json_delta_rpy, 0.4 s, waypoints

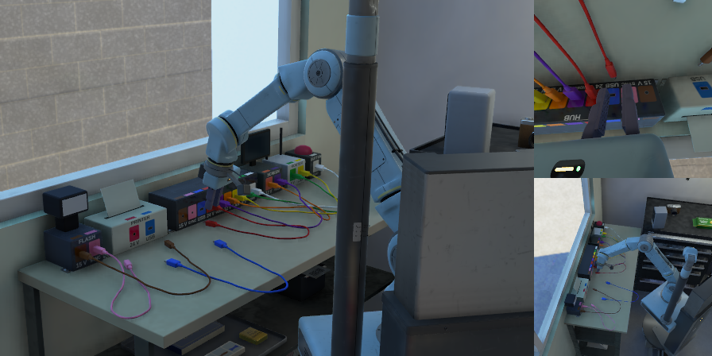R 544 355 67, 16 20 -97, -77 64 0, 19. Base. Camera -1134 526 651, 94 -17 -29, -18 -98 1

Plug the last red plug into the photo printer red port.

{"arm": {"position": {"x": 7.1, "y": -9.5, "z": -0.3}, "rotation": {"roll": -0.1, "pitch": 0.0, "yaw": 0.4}}}
